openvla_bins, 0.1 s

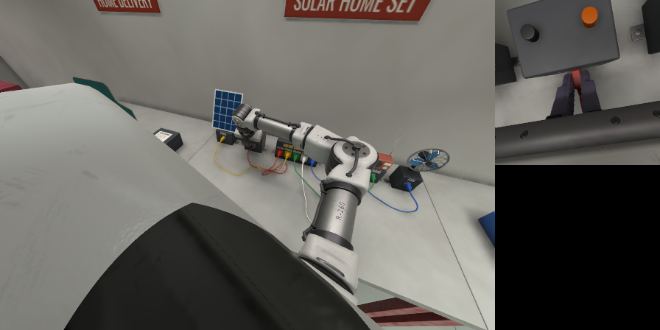R 20 -94 789, 16 35 92, 93 27 -26, 11. Base. Camera 548, 0 -70 -71

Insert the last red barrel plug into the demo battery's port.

128 128 128 128 128 128 60 128 128 128
